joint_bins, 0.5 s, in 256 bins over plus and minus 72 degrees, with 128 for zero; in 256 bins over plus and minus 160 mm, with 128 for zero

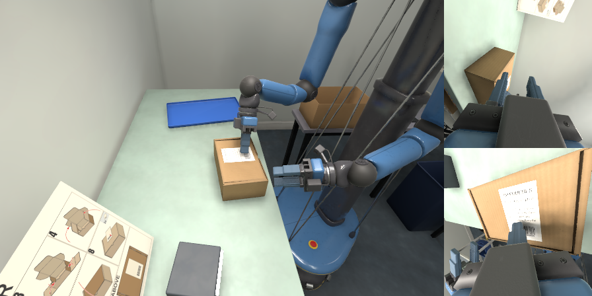R joints -15 3 110 22 -94 30, 471 -23 104, 19 44 -88, -12 -88 -46, 0. L joints 11 -31 119 70 -36 19, 436 156 140, 89 -40 -23, 24 -4 97, 40. Torso joints 697. Base. Camera 732 532 635, -23 -72 -65, -96 28 2

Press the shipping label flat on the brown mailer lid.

128 128 129 128 127 128 0 128 128 128 128 128 128 110 128 128 128 128
